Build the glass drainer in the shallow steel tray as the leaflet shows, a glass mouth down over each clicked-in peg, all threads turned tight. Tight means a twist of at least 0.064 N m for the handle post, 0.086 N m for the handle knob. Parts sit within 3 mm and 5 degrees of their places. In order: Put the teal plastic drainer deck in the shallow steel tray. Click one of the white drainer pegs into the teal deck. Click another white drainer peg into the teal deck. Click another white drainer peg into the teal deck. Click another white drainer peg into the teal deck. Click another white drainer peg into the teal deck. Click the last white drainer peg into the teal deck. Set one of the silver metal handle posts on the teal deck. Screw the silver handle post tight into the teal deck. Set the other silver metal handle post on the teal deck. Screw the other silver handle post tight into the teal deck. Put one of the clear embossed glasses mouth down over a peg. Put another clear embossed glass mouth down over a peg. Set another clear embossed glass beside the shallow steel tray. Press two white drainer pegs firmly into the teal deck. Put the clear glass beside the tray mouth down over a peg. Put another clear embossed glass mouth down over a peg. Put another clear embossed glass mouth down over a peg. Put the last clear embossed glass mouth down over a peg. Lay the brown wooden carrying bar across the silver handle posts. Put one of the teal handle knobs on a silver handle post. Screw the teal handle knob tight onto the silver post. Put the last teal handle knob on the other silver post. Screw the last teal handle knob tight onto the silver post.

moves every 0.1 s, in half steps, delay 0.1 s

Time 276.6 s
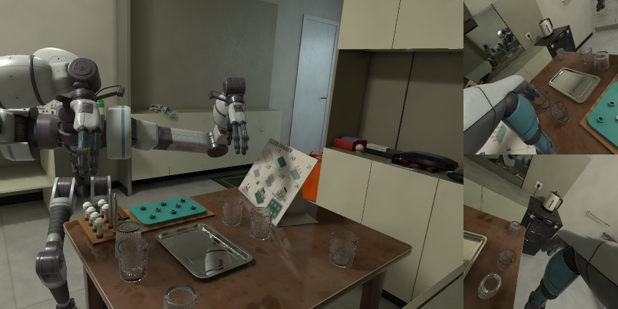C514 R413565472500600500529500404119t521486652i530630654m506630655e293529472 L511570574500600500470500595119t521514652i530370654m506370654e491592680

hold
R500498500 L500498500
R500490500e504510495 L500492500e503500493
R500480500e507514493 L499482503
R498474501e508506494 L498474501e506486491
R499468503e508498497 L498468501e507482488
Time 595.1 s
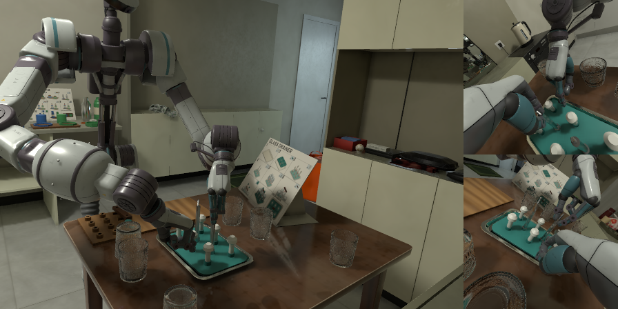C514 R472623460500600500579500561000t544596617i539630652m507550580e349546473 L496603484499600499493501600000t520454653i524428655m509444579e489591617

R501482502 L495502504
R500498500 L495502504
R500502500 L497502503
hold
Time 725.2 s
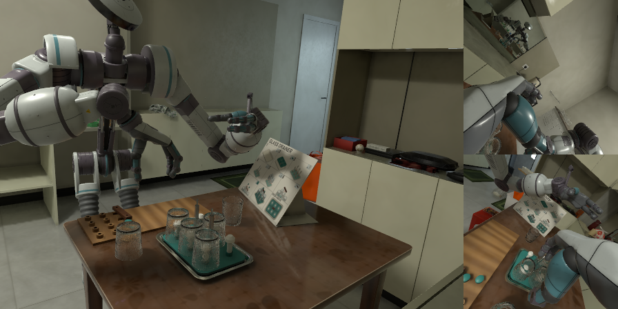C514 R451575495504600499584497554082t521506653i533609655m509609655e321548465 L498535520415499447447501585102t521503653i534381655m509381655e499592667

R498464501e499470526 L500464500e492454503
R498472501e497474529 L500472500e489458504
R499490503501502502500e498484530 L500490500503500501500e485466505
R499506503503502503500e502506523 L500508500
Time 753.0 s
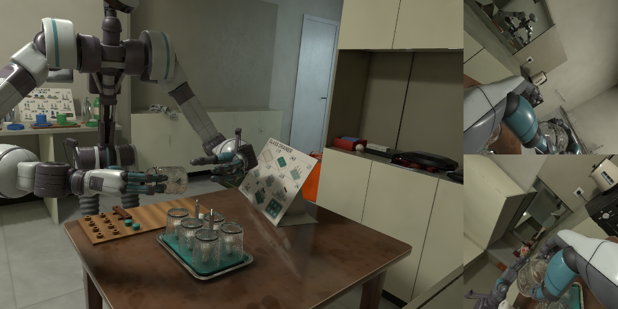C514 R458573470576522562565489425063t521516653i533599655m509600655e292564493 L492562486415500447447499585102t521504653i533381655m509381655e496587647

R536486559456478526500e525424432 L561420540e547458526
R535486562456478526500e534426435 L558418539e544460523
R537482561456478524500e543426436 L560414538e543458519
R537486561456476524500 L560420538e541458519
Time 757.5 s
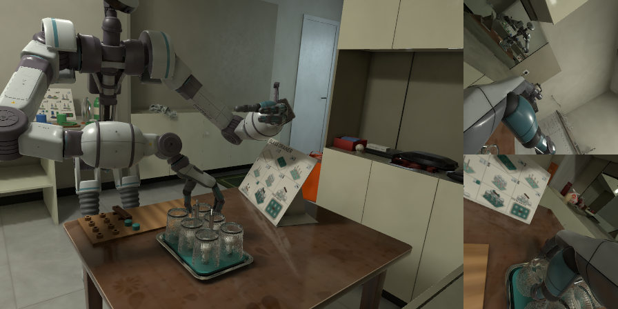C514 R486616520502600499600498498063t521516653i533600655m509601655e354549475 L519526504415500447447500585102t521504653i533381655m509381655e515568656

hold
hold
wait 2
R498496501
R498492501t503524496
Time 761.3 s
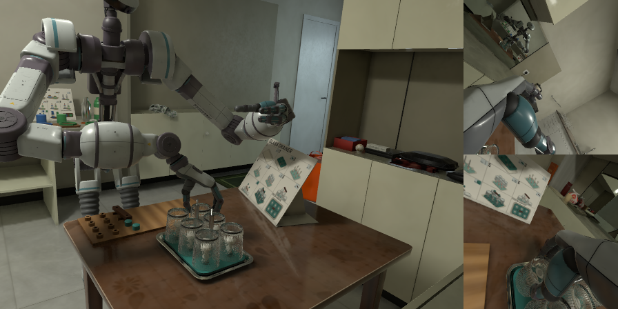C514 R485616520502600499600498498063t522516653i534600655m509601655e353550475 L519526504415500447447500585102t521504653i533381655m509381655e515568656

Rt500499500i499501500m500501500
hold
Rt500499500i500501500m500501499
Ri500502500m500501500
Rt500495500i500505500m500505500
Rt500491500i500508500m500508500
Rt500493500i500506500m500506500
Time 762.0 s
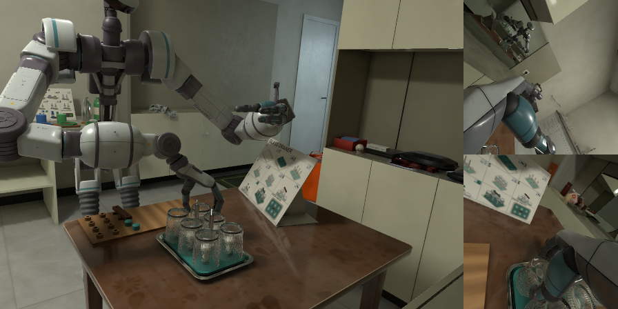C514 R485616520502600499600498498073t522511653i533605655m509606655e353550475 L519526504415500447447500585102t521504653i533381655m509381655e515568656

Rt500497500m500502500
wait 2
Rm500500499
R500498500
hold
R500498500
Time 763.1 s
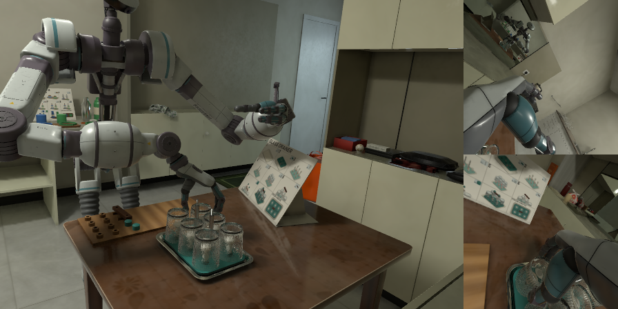C514 R485614520502600499600498498082t522507653i533609655m509610654e353549475 L519526504415500447447500585102t521504653i533381655m509381655e515568656

R500458500
R498462501
R498476501
hold
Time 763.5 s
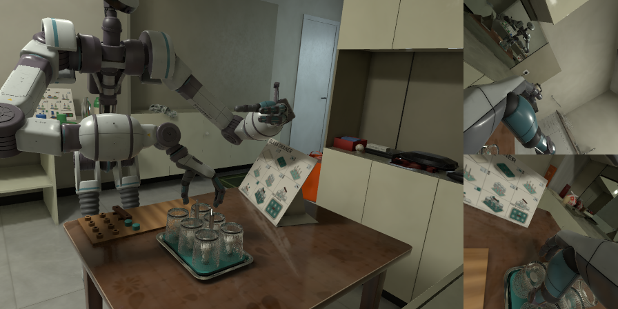C514 R485607520503600499600497498082t522507653i533609655m509610654e353546473 L519526504415500447447500585102t521504653i533381655m509381655e515568656

R500498500
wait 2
Rt507504501i501505499m500501501
Rt539524499i502523495m500512501
Rt565555483i503546483m499536500
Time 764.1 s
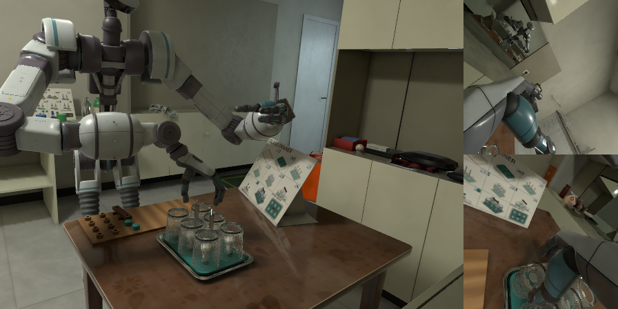C514 R485606520502600499600498498082t526509654i534612654m509611655e353546473 L519526504415500447447500585102t521504653i533381655m509381655e515568656

Rt561582461i503556471m498559486
Rt521592444i502541473m497563472
Rt485572452m498542473
Rt481537475i500508492m499513489
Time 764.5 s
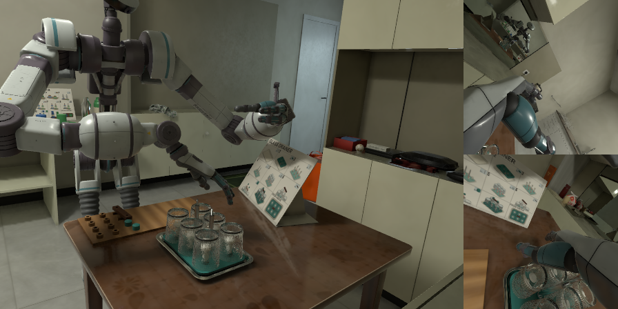C514 R485606520502600499600498497052t595602608i537672626m507679637e353546473 L519526504415500447447500585102t521504653i533381655m509381655e515568656

Rt488511494i500501499m500497502
Rt496494509i501491509m500465522
Rt489485517i503478519m500399515
Rt479478520i503472521m501374465
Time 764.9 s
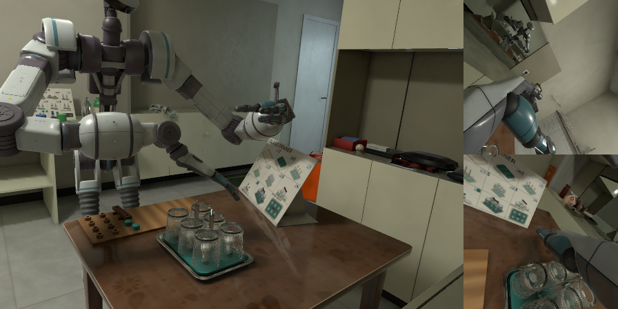C514 R485606520502600499600498498025t575621600i538670628m506663646e353546473 L519526504415500447447500585102t521504653i533381655m509381655e515568656

Rt470478514i501471518m501407432
Rt479485509
Rt489493502i500490505
Rt498497501m500500492
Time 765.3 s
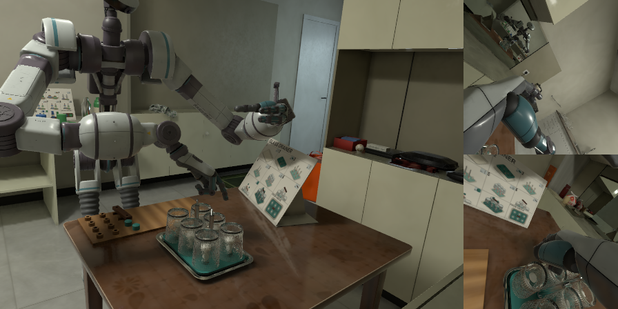C514 R485606520502600499600498498000t546598618i540638649m507549588e353546473 L519526504415500447447500585102t521504653i533381655m509381655e515568656

Rm500501493
R501486497t500499500
R500462494t500499499e502474489
R497454480500492500500
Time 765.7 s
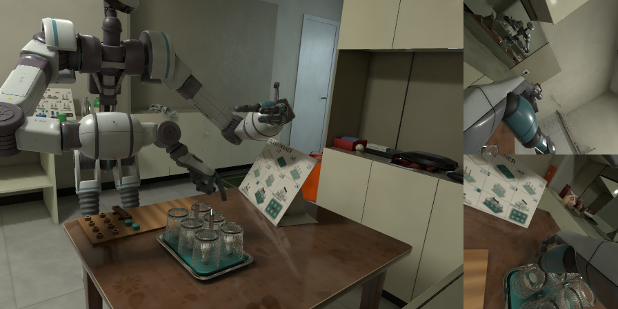C514 R485604520502600499600498498000t545596618i540636650m507550580e353544472 L519526504415500447447500585102t521504653i533381655m509381655e515568656

R494466464501480502500
R489478440501466504500
R488480419501456504500
R486482405501452504500
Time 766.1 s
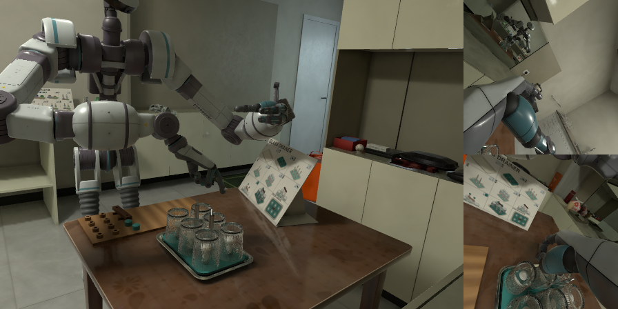C514 R483597510501600498599499516000t545596617i540636650m507550580e350531466 L519526504415500447447500585102t521504653i533381655m509381655e515568656

R487486409503452503500e493440479
R490492417503456501500e500462487
R492518435503466501500e504498501
R494546453503478501500e507524508
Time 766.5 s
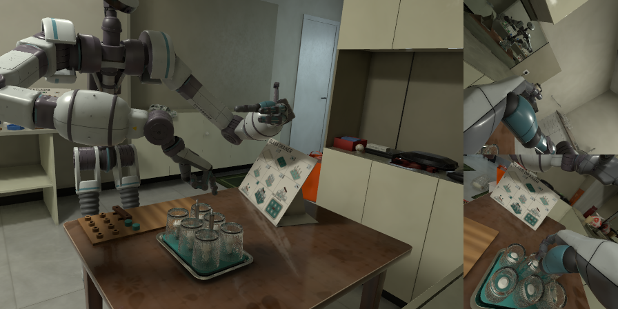C514 R480595492500600499588500548000t545596617i540636650m507550580e348524464 L519526504415500447447500585102t521504653i533381655m509381655e515568656

R498552475
R499544490
R499524498498500501500
hold
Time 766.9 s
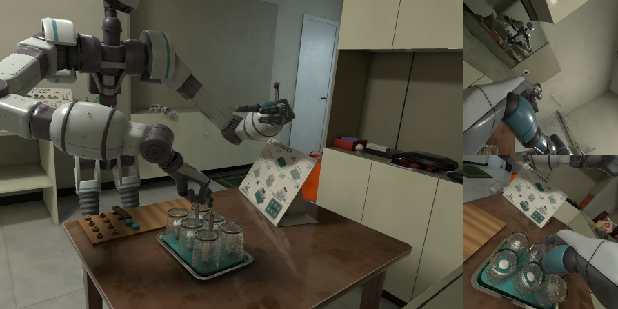C514 R479605487500600500585500553000t545596617i540636650m507550580e349529465 L519526503415500447447500585102t521504653i533381655m509381655e515568656

hold
hold
R500502500
R499506498
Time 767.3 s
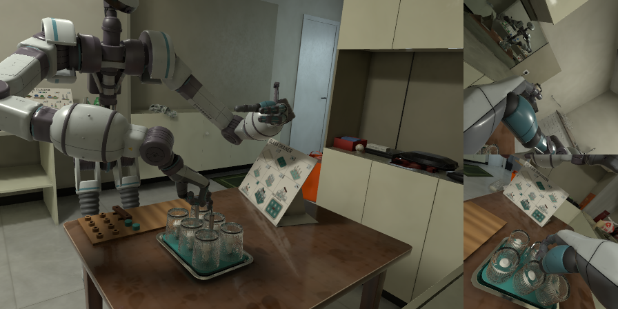C514 R479605487500600500584500554000t545596617i540636650m507550580e350529465 L519526504415500447447500585102t521504653i533381655m509381655e515568656

R499510498
R499510498
R499510498
R499512498
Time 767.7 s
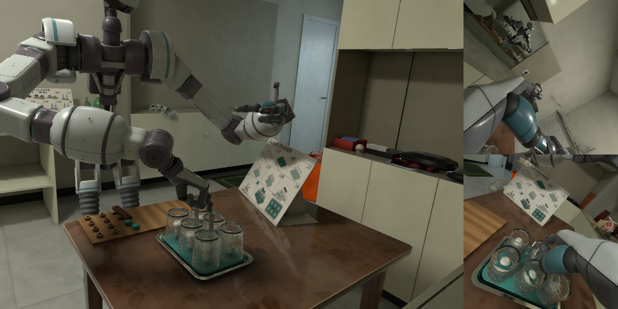C514 R479607487500600500584500554000t545596617i540636650m507550580e350530466 L519526504415500447447500585102t521504653i533381655m509381655e515568656

R500512500
R500512500
R500510500
R500510500
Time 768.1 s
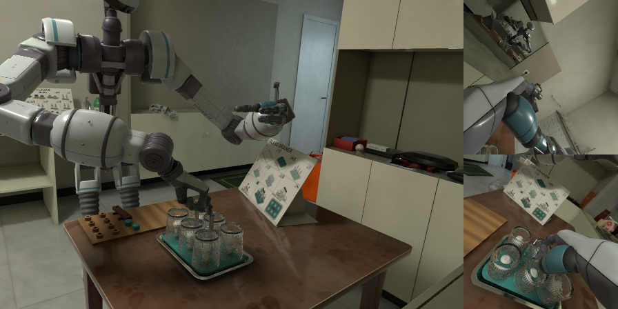C514 R479610487500600500585500553000t545596617i540636650m507550580e350532466 L519526504415500447447500585102t521504653i533381655m509381655e515568656

R500510500
R500510500
R500512500
R500514500
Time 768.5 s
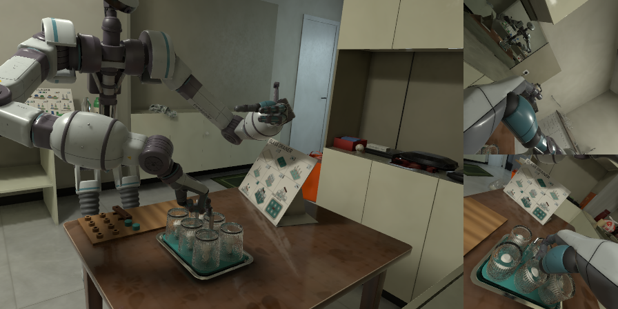C514 R479611487501600500584499554000t545596617i541637649m507550580e350533467 L519526504415500447447500585102t521504653i533381655m509381655e515568656

Ri499499500
R500500500499500503500
Ri499498500
Ri500498501
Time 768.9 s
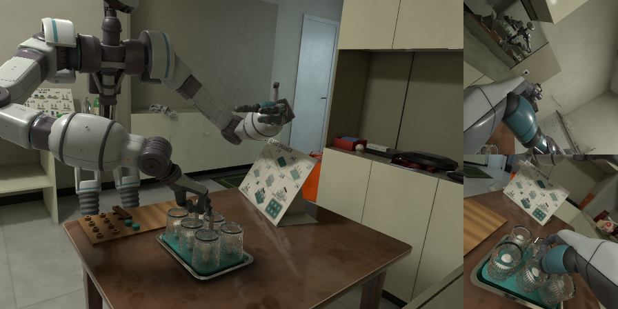C514 R479611487501600501584498554000t545596617i540637649m507550580e349533467 L519526504415500447447499585102t521504653i533381655m509381655e515568656

hold
R500500500i500498501
hold
R500504500497500503500
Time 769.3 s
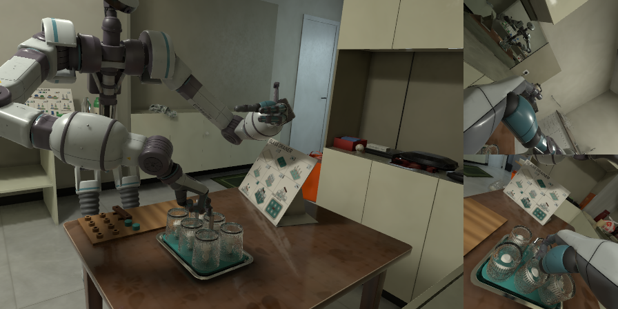C514 R479611487501600501584499554000t545596617i540636649m507550580e349533467 L519526504415500447447500585102t521504653i533381655m509381655e515568656

R503508501
R503510501497500503500
R502510499
R502510499
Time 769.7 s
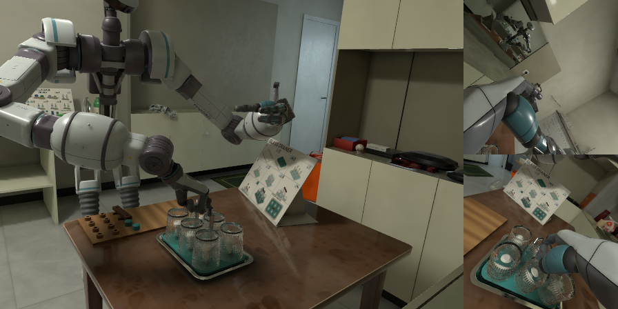C514 R480611487500600500584499554000t545596617i541636649m507550580e350533467 L519526504415500447447500585102t521504653i533381655m509381655e515568656

R504510499i499498501
hold
hold
hold
Ri498499501
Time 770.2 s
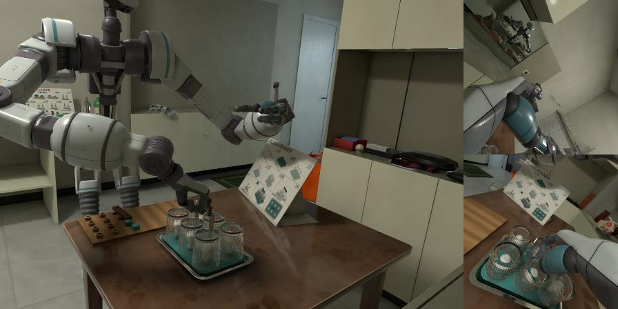C514 R480611487501600501584499554000t545596617i541636650m507550580e350533467 L519526504415500447447500585102t521504653i533381655m509381655e515568656

R504510501
hold
hold
R502510499
Ri498499500
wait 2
R502490499
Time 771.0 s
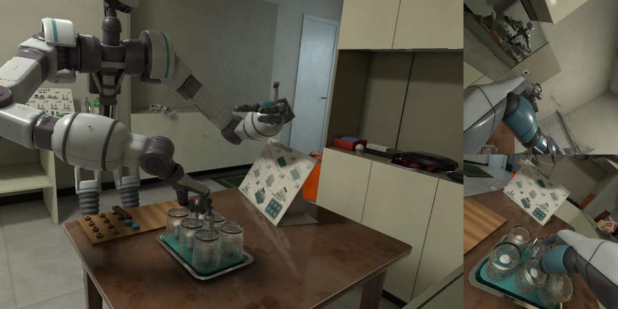C514 R480611487501600501584499554000t545596617i540636649m507550580e351533467 L519526504415500447447500585102t521504653i533381655m509381655e515568656

R499472504
R493468522
R484478544i501501500e489478493
R475492566e485488495
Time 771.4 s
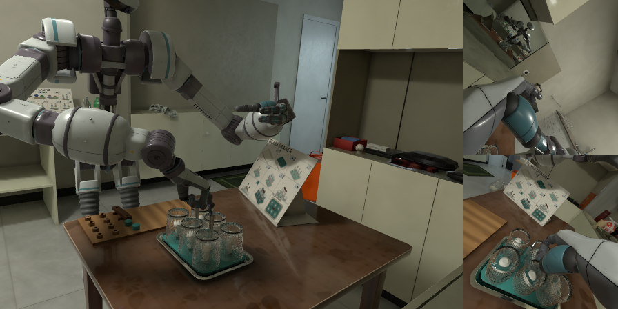C514 R479606490499600499584501554000t545596617i539635650m507550580e349530466 L520526504415500447447500585102t521504653i533381655m509381655e515568656

R471496574e483494495
R470504576i501500500
R476504564
R486516543
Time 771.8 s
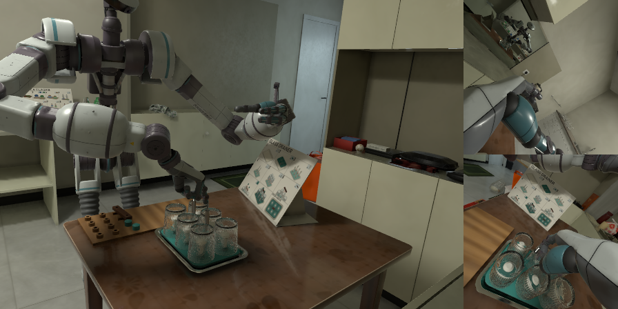C514 R474606504499600499585502553000t543595617i540636650m507550580e346529465 L519526503415500447447500585102t521504653i533381655m509381655e515568656

R493528522
R497524510
R498518507t502498504
hold
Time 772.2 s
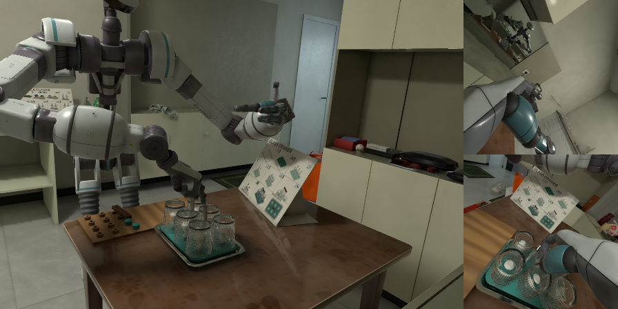C514 R473608508500600501585500553000t543599611i540636650m507550580e345532466 L519526503415500447447500585102t521504653i533381655m509381655e515568656

Rt502497506
Rt502496507
R498516507t502495508
R500522506t503495509
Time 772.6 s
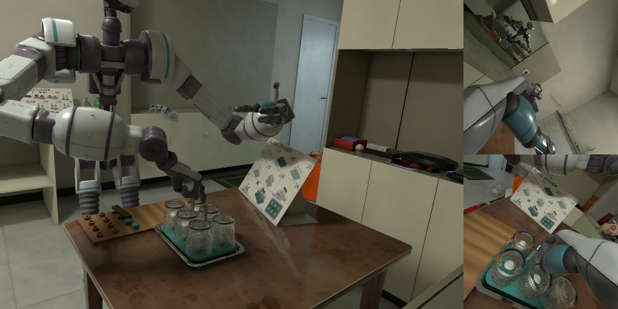C514 R473608508500600502585499553000t544599611i540636650m507550580e345532466 L519526503415500447447500585102t521504653i533381655m509381655e515568656

R500524506t503494510
R499524509t503493511
R498514507t503494508
R496516508
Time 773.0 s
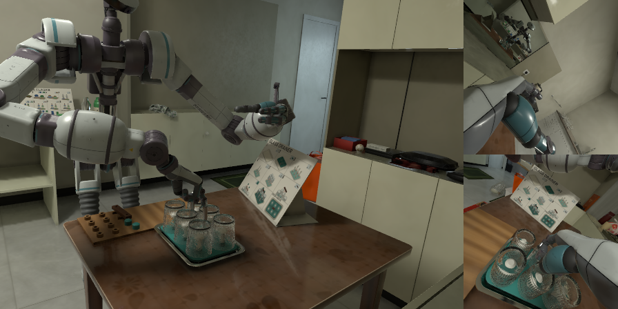C514 R473611508500600501585500553000t544595617i541636650m507550580e345533466 L519526503415500447447500585102t521504653i533381655m509381655e515568656

R496520506
R500500500500500500500i499500500
hold
Rt502496505
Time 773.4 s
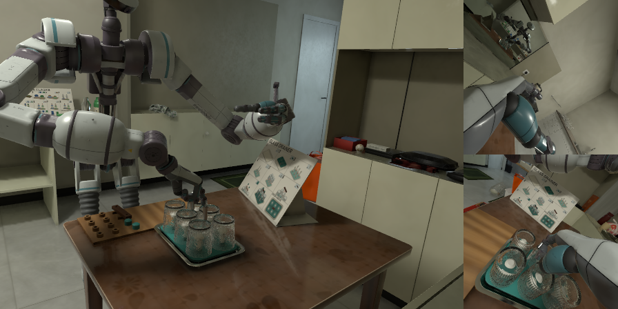C514 R473610508501600503585498552000t545594620i540636650m507550580e345534466 L519526503415500447447499585102t521504653i533381655m509381655e515568657

R499504503
Rt501498503
Rt500499502
Rt500499501
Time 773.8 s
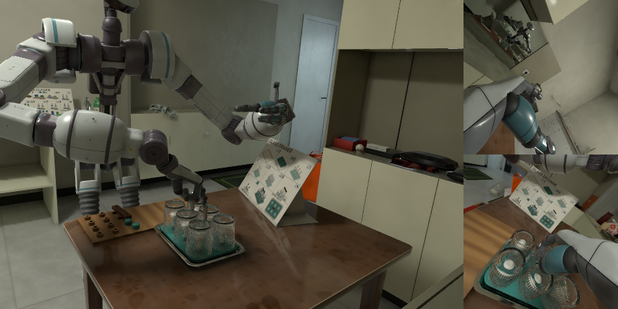C514 R473610507500600502585499552000t545594620i540636650m507550580e345534466 L519526504415500447447500585102t521504653i533381655m509381655e515568656

R499508503496498501500t500499501
R498512501494496502500t500500501
R498512501494496502500t500500501
Rt500499501
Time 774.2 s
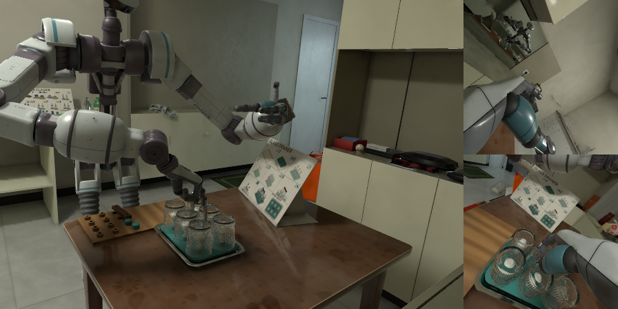C514 R473610507500600500584500554000t545596618i540637649m507550580e345533466 L519526504415500447447500585102t521504653i533381655m509381655e515568656

Rt500499501i501499500
R500510500
hold
R500508500i501498501
R499508498t499499502
hold
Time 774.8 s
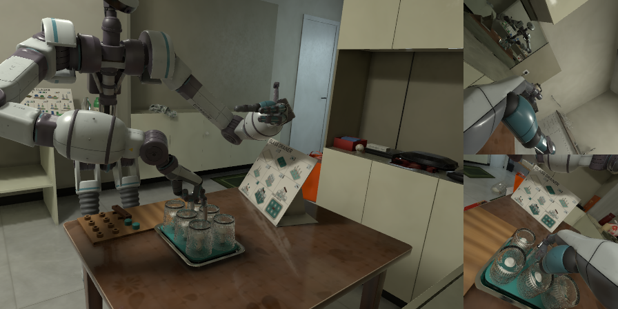C514 R473611507500600500584500554000t544596617i540637649m507550580e345533466 L519526504415500447447500585102t521504653i533381655m509381655e515568656

Ri500497501
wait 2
R500504500i500497501
R500496500
R500486500i500497501
R502476495i500497501
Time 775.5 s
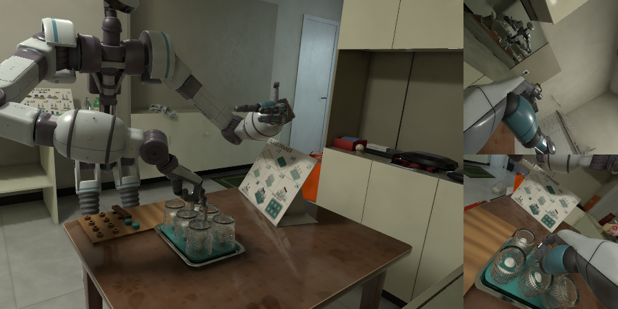C514 R473610507500600500584501554000t544595619i540635650m507550580e345533466 L519526504415500447447500585102t521504653i533381655m509381655e515568656

R502458495t500500499i500501500
R501444497t500501498e500466489
R500438500e500462489
R500438500e499466490
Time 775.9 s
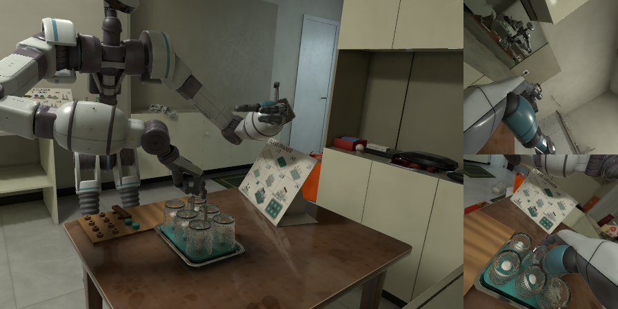C514 R474600506500600499584501554000t544595618i540636650m507550580e345526464 L519526504415500447447500585102t521504653i533381655m509381655e515568656

R498458501
R500482500
hold
hold
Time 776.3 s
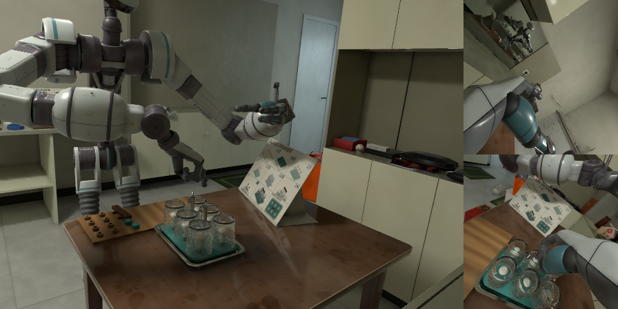C514 R473593506499600499584501554000t544596617i540636650m507550580e345524463 L519526504415500447447500585102t521504653i533381655m509381655e515568656

R497500499 L498502501
R481500488 L487510505500504494500t500496500i500503500m500503500
R462502475 L472522510498510488500t500493500i500507500m500507500
R437502461 L452536515495514480500t500490500i500510500m500510500
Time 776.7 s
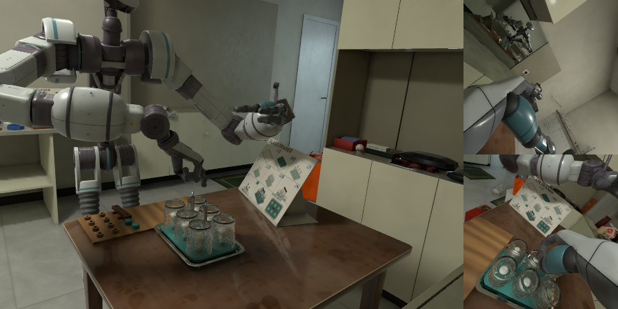C514 R471592505499600499584501554000t544596617i540636650m507550580e341523463 L518527504414502449449502586098t521502653i533383655m509383655e514569657

R423502449e418488495 L436548518494518472500t500489500i500511500m500511500
R414500443e410484498 L427552522495522468500t500489500i500511500m500511500
R414500443e410486504 L421556524494526466500t500489500i500511500m500511500
R419502450e418490508 L419562524494526466500t500490500i500511500m500511500
